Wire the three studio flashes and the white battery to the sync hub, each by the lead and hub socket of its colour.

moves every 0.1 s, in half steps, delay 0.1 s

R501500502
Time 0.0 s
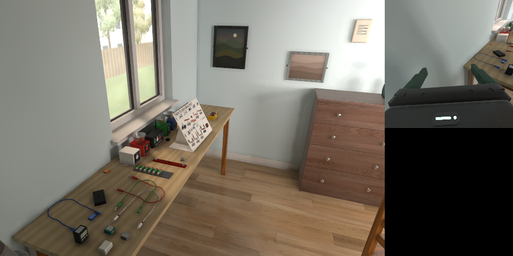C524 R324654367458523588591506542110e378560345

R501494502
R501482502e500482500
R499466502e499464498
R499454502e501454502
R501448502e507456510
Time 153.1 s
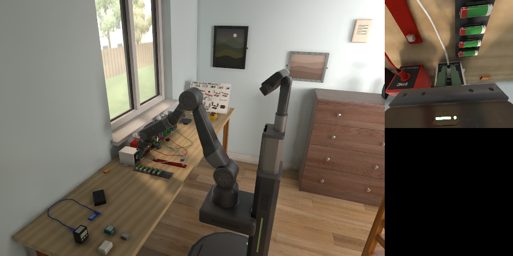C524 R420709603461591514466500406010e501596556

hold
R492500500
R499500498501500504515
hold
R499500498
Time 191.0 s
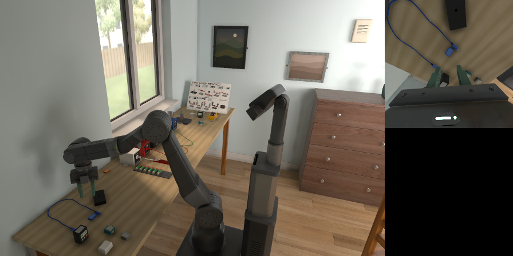C524 R387689480502600491593502537039e472596468

R463514475491466493500
R468516474490466493500
R470522473488466490500
R472526474487468488500
R476530475487470486500
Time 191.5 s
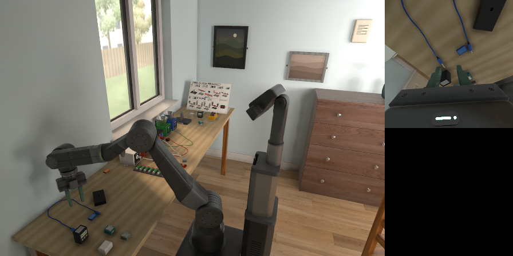C524 R377694473514598484576500565039e458606467

R480530476486470484500
R480528476486472484500
R481528478487474486500
R484522481489478489500
R488518484491482489500
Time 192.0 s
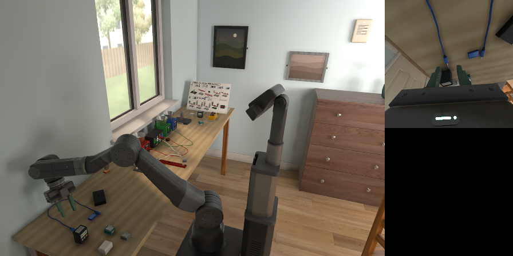C524 R371702466532592479557499582039e442620465

R492512492494486492500
R495508495497492497500
R499502498498496499500
hold
R502498501
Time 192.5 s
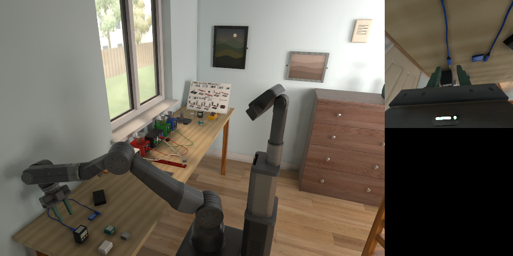C524 R369705464539589478549500587039e436628464

hold
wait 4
R506496502
hold
hold
hold
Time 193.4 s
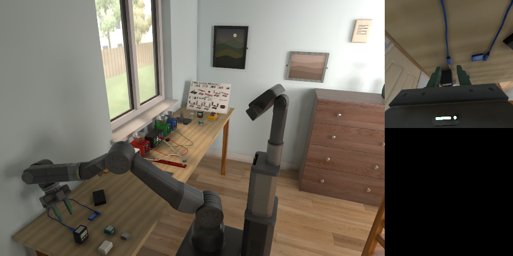C524 R370704464539589478549500587039e436628464

R507508498500500500497
R514518496500500500492
R519530493
R521536491500502500495
R521536493
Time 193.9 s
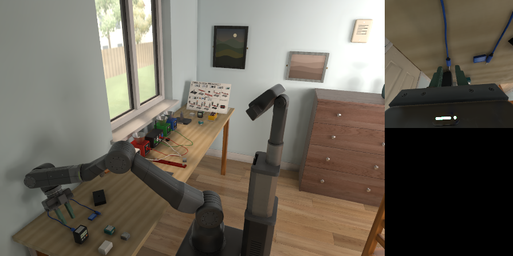C524 R372709463539589478549500587028e437627464

R518530495
R516526494
R514524494
R512522495
R510518494
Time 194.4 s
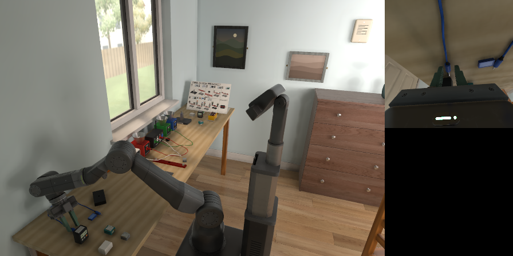C524 R376718461539589478550500587028e437626463

R507510498
hold
R504500501500500500472
hold
hold
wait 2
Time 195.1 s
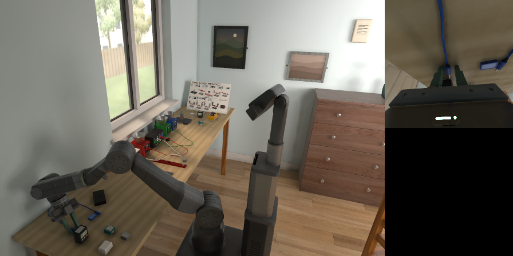C524 R377719460539589478550500587026e437626463

R502500501
hold
hold
R501490502500502500500
R499476502502504501500
R497458503502506499500
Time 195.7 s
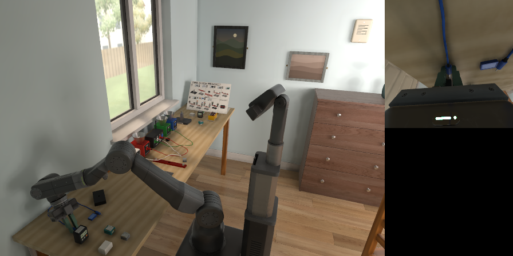C524 R377719460539589478550500586014e438626463

R496446505504508499500
R492438512506516502500
R489432516509522505500
R488438522512526510500
R485448525513530514500
